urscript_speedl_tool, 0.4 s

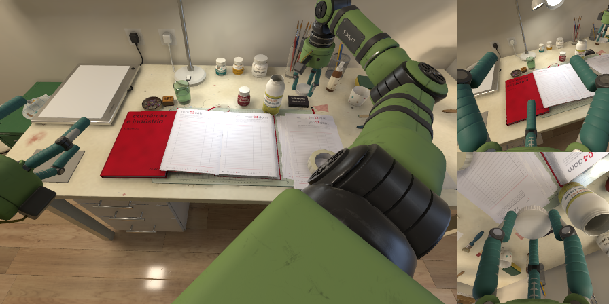R 253 424 585, 0 100 0, -99 0 16, 52. L -263 238 235, 25 7 97, 92 -33 -21, 102. Camera 605, 0 80 60, 100 0 0

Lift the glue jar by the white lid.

speedl(in_tool([-0.042, 0.053, -0.063, 0.00, 0.00, 0.00]), a=5) # right
rq_move(148) # right
speedl(in_tool([0.000, 0.000, 0.000, 0.00, 0.00, 0.00]), a=5) # left
rq_move(0) # left
